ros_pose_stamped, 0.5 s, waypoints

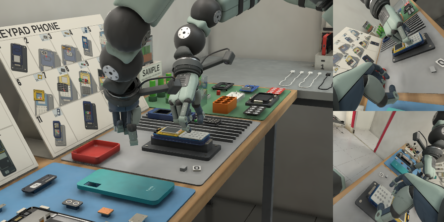R 421 62 52, -22 -3 -97, 0 100 -3, 32, tips 13 9 94, 13 69 93, 5 37 62, -8 34 55. L 492 198 55, -5 -2 -100, -60 80 1, 10, tips 14 -23 90, 15 -56 91, 5 -36 63, -8 -34 56. Base. Camera 62 909 354, 43 -86 -28, -90 -44 -2
right_pose: {position: {x: 0.4214, y: 0.0619, z: 0.0523}, orientation: {x: -0.001, y: -0.994, z: 0.014, w: 0.111}}
right_gripper: {position: 0.0316}
right_thumb: {thumb_x: 0.0128, thumb_y: 0.0086, thumb_z: 0.0936}
right_index: {index_x: 0.0127, index_y: 0.0690, index_z: 0.0930}
right_middle: {middle_x: 0.0051, middle_y: 0.0367, middle_z: 0.0618}
right_ring: {ring_x: -0.0084, ring_y: 0.0338, ring_z: 0.0554}
left_pose: {position: {x: 0.4918, y: 0.1984, z: 0.0549}, orientation: {x: 0.315, y: -0.949, z: 0.001, w: 0.027}}
left_gripper: {position: 0.0099}
left_thumb: {thumb_x: 0.0141, thumb_y: -0.0234, thumb_z: 0.0903}
left_index: {index_x: 0.0146, index_y: -0.0555, index_z: 0.0915}
left_middle: {middle_x: 0.0051, middle_y: -0.0362, middle_z: 0.0626}
left_ring: {ring_x: -0.0085, ring_y: -0.0338, ring_z: 0.0555}
base: {forward: 0.0000, left: 0.0000, turn_left: 0.000}

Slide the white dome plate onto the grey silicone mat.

right_pose: {position: {x: 0.4215, y: 0.0621, z: 0.0522}, orientation: {x: -0.001, y: -0.994, z: 0.014, w: 0.111}}
right_gripper: {position: 0.0326}
right_thumb: {thumb_x: 0.0128, thumb_y: 0.0081, thumb_z: 0.0924}
right_index: {index_x: 0.0128, index_y: 0.0702, index_z: 0.0930}
right_middle: {middle_x: 0.0051, middle_y: 0.0367, middle_z: 0.0627}
right_ring: {ring_x: -0.0083, ring_y: 0.0336, ring_z: 0.0563}
left_pose: {position: {x: 0.4937, y: 0.2131, z: 0.0536}, orientation: {x: 0.383, y: -0.924, z: 0.004, w: 0.003}}
left_gripper: {position: 0.0095}
left_thumb: {thumb_x: 0.0141, thumb_y: -0.0237, thumb_z: 0.0903}
left_index: {index_x: 0.0147, index_y: -0.0560, index_z: 0.0915}
left_middle: {middle_x: 0.0051, middle_y: -0.0363, middle_z: 0.0627}
left_ring: {ring_x: -0.0084, ring_y: -0.0338, ring_z: 0.0556}
